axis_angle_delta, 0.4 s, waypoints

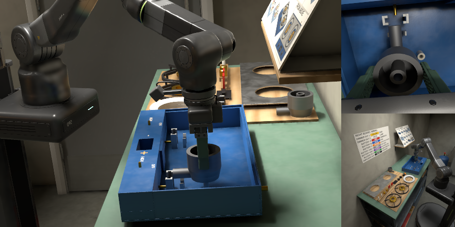R 674 -350 916, 1 0 -100, -31 95 0, 72. Base. Camera 1037 -1394 1416, -36 87 -34, 93 35 -8

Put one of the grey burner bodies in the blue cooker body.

position: -0.1 0.1 -0.3; gripper: 6.2
base: 0.0 0.0 0.0
